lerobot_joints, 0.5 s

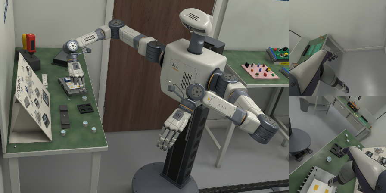R joints 89 102 -99 96 126 -73 -81, 351 -511 79, -5 1 -100, 39 92 -1, 88, tips 15 -4 124, 24 98 126, 6 99 125, -10 40 66, -22 39 59. L joints 89 57 -69 120 67 -90 59, 524 218 245, 0 0 -100, -100 0 0, 96, tips 15 12 123, 21 -106 124, 4 -106 125, -13 -107 122, -28 -104 102. Torso joints 684. Base. Camera 1523 749 1130, -70 -48 -53, -63 76 14
{"right_j1.pos": 88.5, "right_j2.pos": 101.5, "right_j3.pos": -99.1, "right_j4.pos": 95.5, "right_j5.pos": 126.4, "right_j6.pos": -73.4, "right_j7.pos": -80.9, "right_grip.pos": 92, "right_thumb_x.pos": 14.9, "right_thumb_y.pos": -4.2, "right_thumb_z.pos": 124.4, "right_index_x.pos": 23.8, "right_index_y.pos": 98.4, "right_index_z.pos": 125.8, "right_middle_x.pos": 6.2, "right_middle_y.pos": 99.5, "right_middle_z.pos": 125.2, "right_ring_x.pos": -9.8, "right_ring_y.pos": 40.2, "right_ring_z.pos": 66.0, "right_little_x.pos": -21.6, "right_little_y.pos": 39.3, "right_little_z.pos": 59.1, "left_j1.pos": 89.1, "left_j2.pos": 56.6, "left_j3.pos": -68.8, "left_j4.pos": 119.9, "left_j5.pos": 67.1, "left_j6.pos": -90.2, "left_j7.pos": 59.5, "left_grip.pos": 100, "left_thumb_x.pos": 15.0, "left_thumb_y.pos": 12.0, "left_thumb_z.pos": 123.1, "left_index_x.pos": 21.1, "left_index_y.pos": -105.7, "left_index_z.pos": 124.2, "left_middle_x.pos": 4.0, "left_middle_y.pos": -106.2, "left_middle_z.pos": 125.3, "left_ring_x.pos": -12.6, "left_ring_y.pos": -106.9, "left_ring_z.pos": 121.5, "left_little_x.pos": -28.1, "left_little_y.pos": -104.4, "left_little_z.pos": 102.2, "t1.pos": 684.4, "forward.pos": 0.0, "left.pos": 0.0, "turn_left.pos": 0.0}

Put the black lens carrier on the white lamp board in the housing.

{"right_j1.pos": 84.3, "right_j2.pos": 95.5, "right_j3.pos": -99.7, "right_j4.pos": 109.3, "right_j5.pos": 119.7, "right_j6.pos": -54.5, "right_j7.pos": -63.9, "right_grip.pos": 93, "right_thumb_x.pos": 14.8, "right_thumb_y.pos": -5.4, "right_thumb_z.pos": 124.2, "right_index_x.pos": 23.9, "right_index_y.pos": 99.0, "right_index_z.pos": 126.0, "right_middle_x.pos": 6.2, "right_middle_y.pos": 99.1, "right_middle_z.pos": 125.2, "right_ring_x.pos": -9.8, "right_ring_y.pos": 40.4, "right_ring_z.pos": 65.5, "right_little_x.pos": -21.4, "right_little_y.pos": 39.3, "right_little_z.pos": 59.1, "left_j1.pos": 89.1, "left_j2.pos": 56.6, "left_j3.pos": -68.8, "left_j4.pos": 119.9, "left_j5.pos": 67.1, "left_j6.pos": -90.2, "left_j7.pos": 59.5, "left_grip.pos": 100, "left_thumb_x.pos": 15.0, "left_thumb_y.pos": 12.0, "left_thumb_z.pos": 123.1, "left_index_x.pos": 21.1, "left_index_y.pos": -105.6, "left_index_z.pos": 124.2, "left_middle_x.pos": 4.0, "left_middle_y.pos": -106.2, "left_middle_z.pos": 125.3, "left_ring_x.pos": -12.6, "left_ring_y.pos": -106.9, "left_ring_z.pos": 121.5, "left_little_x.pos": -28.2, "left_little_y.pos": -104.4, "left_little_z.pos": 102.2, "t1.pos": 684.4, "forward.pos": 0.2, "left.pos": -0.1, "turn_left.pos": 0.0}
